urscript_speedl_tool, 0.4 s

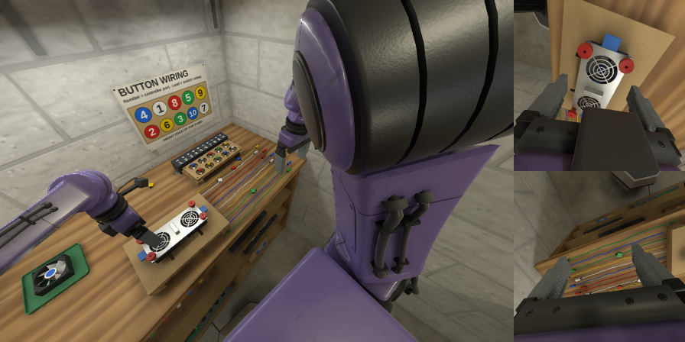R 110 380 403, 0 100 0, -77 0 -63, 94. L -321 489 216, 19 98 0, -79 15 59, 94. Base. Camera 630, 0 72 69, 100 0 0

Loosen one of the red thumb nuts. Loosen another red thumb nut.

speedl(in_tool([0.000, 0.000, 0.000, 0.00, 0.00, 0.00]), a=5) # right
rq_move(0) # right
speedl(in_tool([0.044, 0.052, -0.005, -0.23, 0.20, 0.10]), a=5) # left
rq_move(0) # left
set_base([0.000, 0.000, 0.000])
